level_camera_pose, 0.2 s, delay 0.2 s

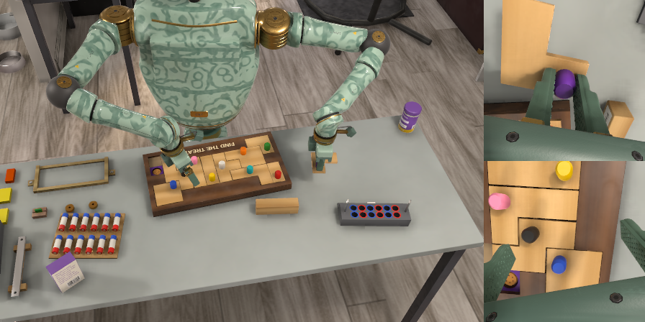R -166 1211 998, 24 96 13, 51 -1 -86, 110. L 260 1230 1040, 1 100 0, -2 0 -100, 20. Base. Camera 2195, 0 76 65, 100 -1 0
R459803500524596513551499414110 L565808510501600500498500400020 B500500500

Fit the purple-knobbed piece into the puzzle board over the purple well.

R435803490516598510551500414110 L540808509500600500502500400000
